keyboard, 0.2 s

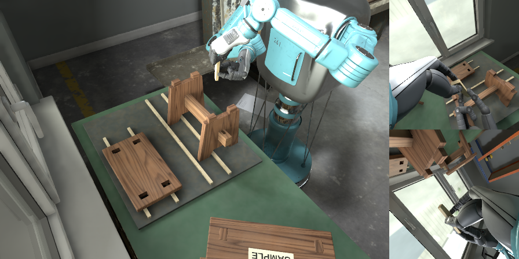R 88 627 862, -90 -18 -39, 37 15 -92, 6, tips 16 30 125, 16 57 126, 7 44 67. L 76 576 850, -12 94 31, 87 -5 50, 0, tips 16 -37 124, 19 -55 125, 6 -43 70. Base. Camera 986, 0 73 69, 100 0 0

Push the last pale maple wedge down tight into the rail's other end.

R> x5 L> middle 0 0 -2
